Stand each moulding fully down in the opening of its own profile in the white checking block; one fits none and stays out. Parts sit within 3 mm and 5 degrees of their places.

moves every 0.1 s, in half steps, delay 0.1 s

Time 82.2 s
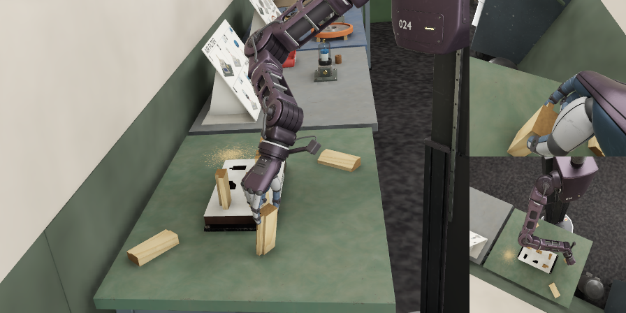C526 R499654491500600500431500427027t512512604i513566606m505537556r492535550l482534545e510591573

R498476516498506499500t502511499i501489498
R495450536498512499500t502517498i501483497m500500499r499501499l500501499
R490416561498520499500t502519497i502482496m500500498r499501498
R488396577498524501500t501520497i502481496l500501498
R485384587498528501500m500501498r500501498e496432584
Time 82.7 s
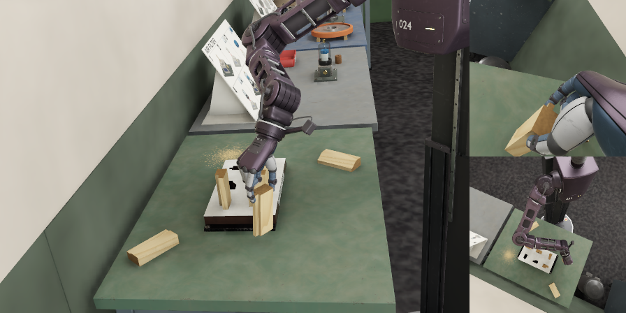C526 R497642500500600499425499434026t513512604i513565605m505537555r491535549l482535544e509586580

R486386592496530501500e503424583
R484408601496534501500
R480432615498538501500
R478462629498542501500
R476486638495546503500
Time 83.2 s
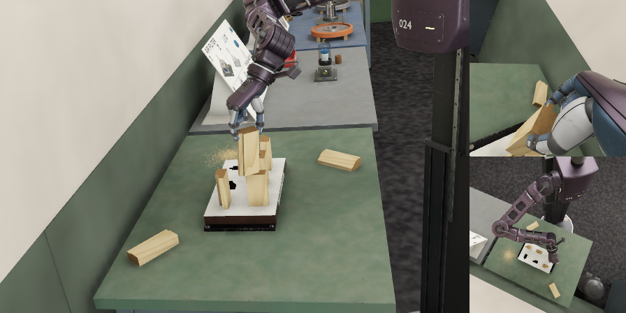C526 R492620525498600495409496458027t513512605i513565605m505538553r491536547l482535543e512570602

R475510640495546503500
R476528636497544505500
R479554625499540504500
R480576615499538504500
R482582599499534504500
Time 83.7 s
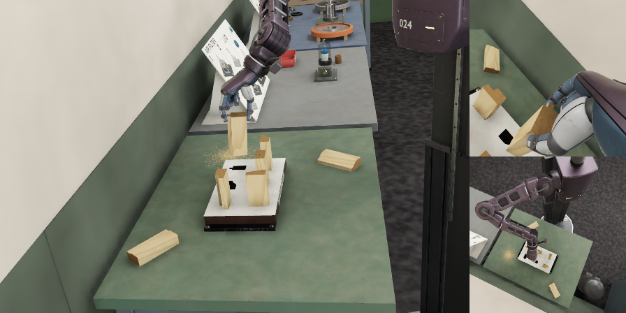C526 R486627559493599493400492495027t513512605i513565605m505538553r491536547l482535543e526556622

R484574585499528504500
R489556563499522502500
R494542548499516502500
R497530528499510502500
R498520514
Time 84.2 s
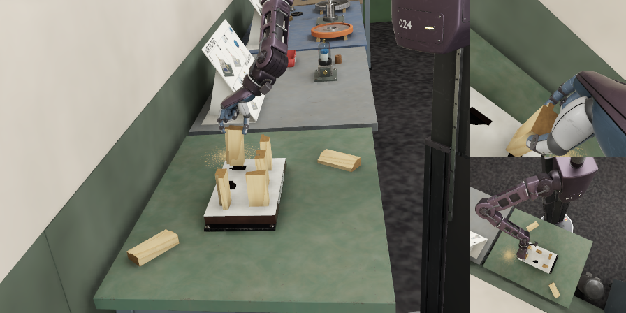C526 R483642577489599494402490515027t513512605i513565605m505538553r491536547l482535543e529556624

R499510502
hold
hold
hold
R501500498504500499500
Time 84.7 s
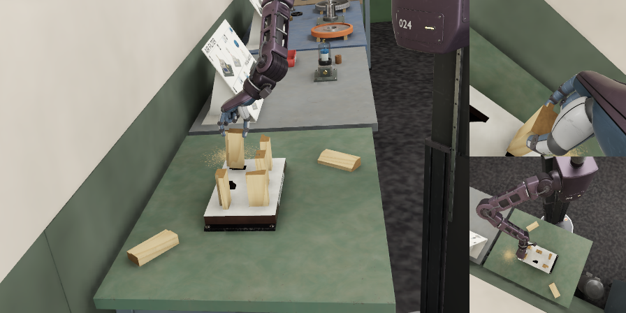C526 R483644578489599494402490516027t513512605i513565605m505538553r491536547l482535543e528557623

R501500498511500497500
R501504498514498495500
R501508496
R502508494
R506504493
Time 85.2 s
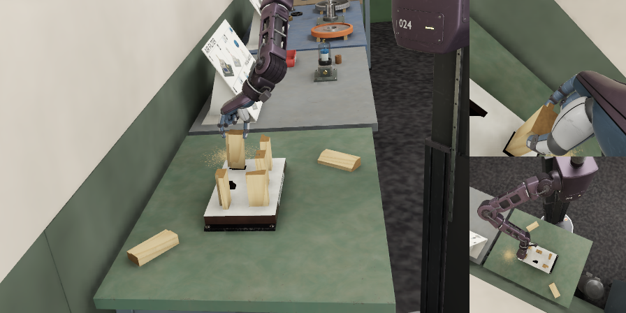C526 R483646578491600500401491515027t513512605i513565605m505538553r491536547l482535543e527559623

R507502489
R506502493496500499500
R500502500490500497500
R497502510487500494500
R497502512485500494500
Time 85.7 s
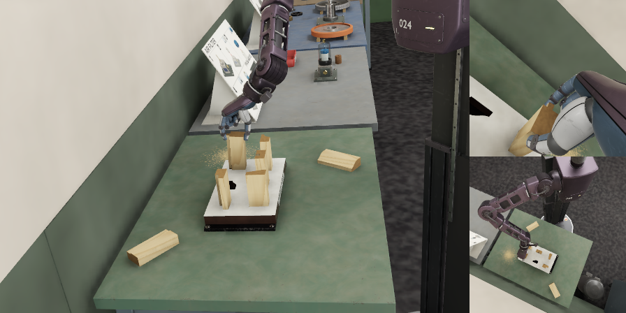C526 R483646577492600496401493515027t513512605i513565605m505538553r491536547l482535543e527559622

R497502512487500494500
R497504510488500497500
R497504510490500497500
R497506512493500496500
R498506508495500497500
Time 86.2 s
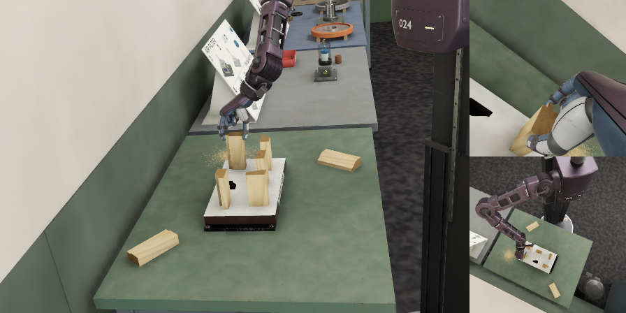C526 R482648580496599486401498515027t513512605i513565605m505538553r491536547l482535543e529556624

R498508508496500499500
R499508504
R499510502
R500512500
R501512498
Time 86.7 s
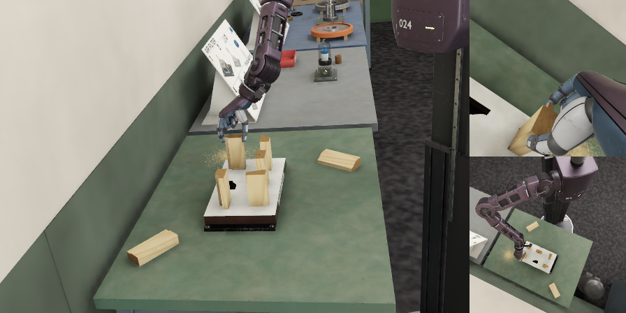C526 R482650582497599484401499515027t513512605i513565605m505538553r491536547l482535543e529556624

R501510498
R500508500
hold
R501502498
hold
Rt500520496
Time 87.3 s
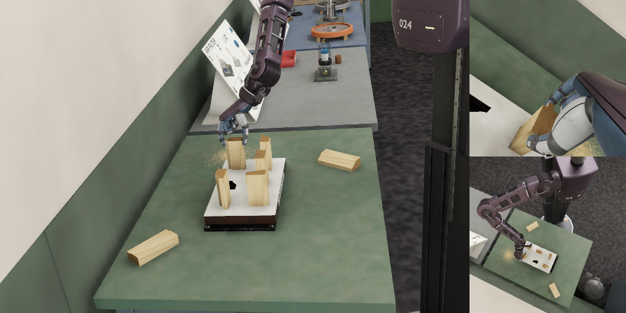C526 R482652582497599484401499515027t513512605i513565605m505538553r491536547l482535543e528558624

Rt500517497i502484497
Rt500507499i501493499
R501498498t500499500i500501500
Rt500497500i499503500
R501496498t500499500i500501500
R501488498t500498500i500502500
R501476498t500493500i500507500m500500501r500499501l500499501
R501462498t500490500i500510500m500499504r500500503l500500502
R503448497i500508500m500498506r500499503l500499504
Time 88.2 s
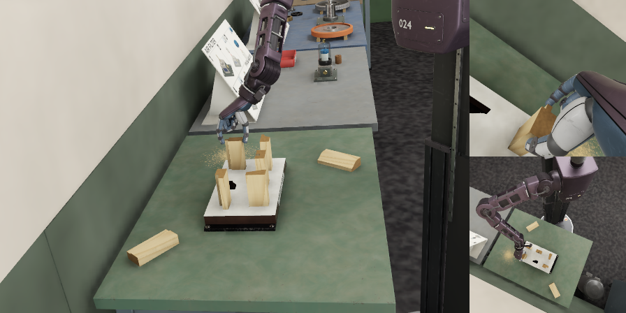C526 R482650582497599484401499515034t513508605i513570605m505538553r492536547l482535543e529557624

R519436492m500499506r500497504l500499502
R537430485m500500505r500498503l501498503
R546430481r500499503l501499503
R544434481m500500502l501499503e529456516
R530456487r500500502e524472512
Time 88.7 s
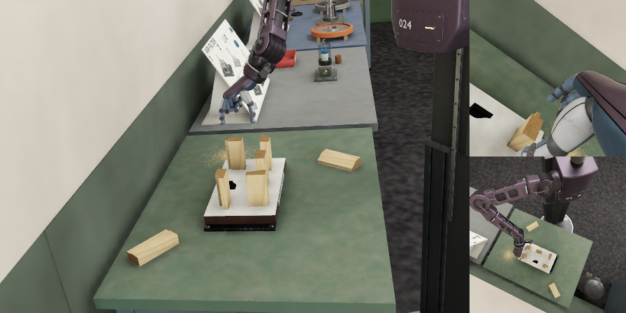C526 R487635580496599484401499515045t513500604i513578605m505537561r492533553l482533548e534545628

Rl500500501
R502498499
Rr500501501
hold
B498498500
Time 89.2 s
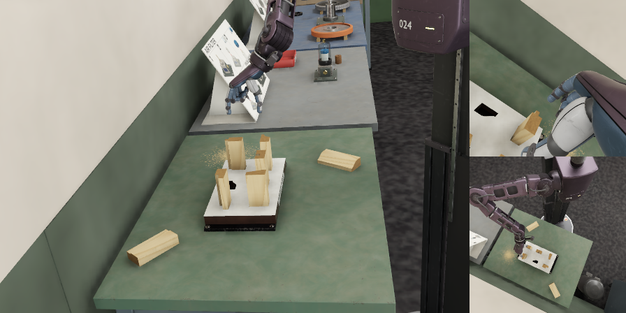C526 R491629579497599484401499515045t513500604i513578605m505536562r492533555l482533550e536542629

B491490500
B481477501
B472467502
R505500512498500499500 B468462502
B470464502
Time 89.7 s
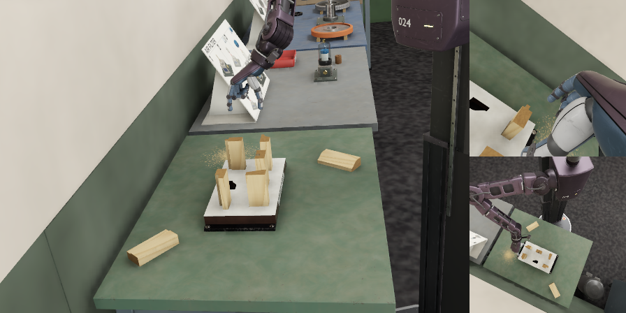C526 R492629587497599484401499515045t513500604i513578605m505536562r492534556l482533550e538542639

B477472501
R499498487 B488485501
hold
hold
hold
